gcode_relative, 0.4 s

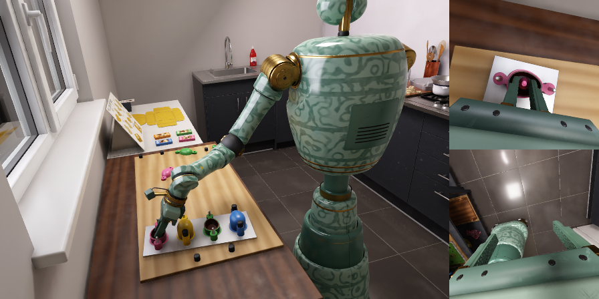R 434 -279 104, 0 0 -100, 0 -100 0, 110. L -114 728 48, 5 50 -86, 100 -9 0, 21. Base. Camera -986 705 695, 89 -22 -40, -27 -96 -6

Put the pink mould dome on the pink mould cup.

T2 G91 G1 X-0.2 Y-0.9 Z5.1 A0.0 B0.0 C0.0 S34.9
